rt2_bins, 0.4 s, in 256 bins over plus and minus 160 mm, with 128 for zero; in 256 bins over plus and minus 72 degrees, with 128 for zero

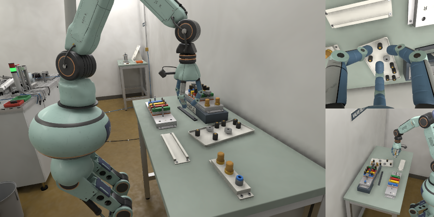R 373 -237 150, -1 2 -100, 65 76 0, 31, tips 0 -24 147, 21 12 146, -20 11 146. Base. Camera 125 -886 390, 22 91 -35, 97 -25 -4

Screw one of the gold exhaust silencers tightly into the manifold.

0 141 41 111 128 127 107 199 128 128 128 128 128 128 128 128 128 128 128 128
